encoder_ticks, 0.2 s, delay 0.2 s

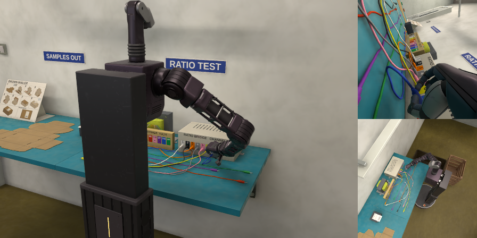R joints 33 46 -74 77 -1 20 17, 497 -134 48, 59 24 -77, 14 91 40, 2, tips 15 27 90, 17 47 93, 5 38 53, -9 35 47, -18 35 43. Torso joints 792. Base. Camera -935 -717 724, 84 46 -30, 48 -88 0
2427,2576,1202,2919,2031,2270,2238,2,15,27,90,17,47,93,5,38,53,-9,35,47,-18,35,43,792,0,0,2048

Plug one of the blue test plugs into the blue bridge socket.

2498,2449,1155,2622,2006,2599,2281,0,16,33,88,17,41,89,5,38,53,-9,35,47,-18,34,44,792,0,0,2048
